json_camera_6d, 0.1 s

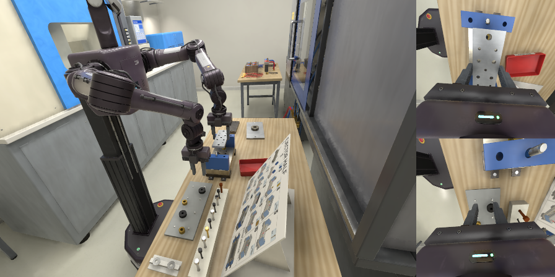R -39 146 847, 10 87 49, 97 3 -26, 34. L 65 -8 959, 10 87 49, 97 3 -26, 58. Base. Camera 624, -10 -87 -49
{"right": {"position": [-0.039, 0.146, 0.847], "rotation": [0.241, -0.496, 0.834, 0.965, 0.032, -0.260], "gripper": 0.034}, "left": {"position": [0.065, -0.008, 0.959], "rotation": [0.239, -0.497, 0.834, 0.965, 0.030, -0.259], "gripper": 0.058}, "base": [0.000, 0.000, 0.000]}

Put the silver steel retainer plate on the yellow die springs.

{"right": {"position": [-0.039, 0.146, 0.847], "rotation": [0.241, -0.495, 0.835, 0.965, 0.032, -0.260], "gripper": 0.035}, "left": {"position": [0.060, 0.008, 0.963], "rotation": [0.241, -0.495, 0.835, 0.965, 0.031, -0.260], "gripper": 0.048}, "base": [0.000, 0.000, 0.000]}
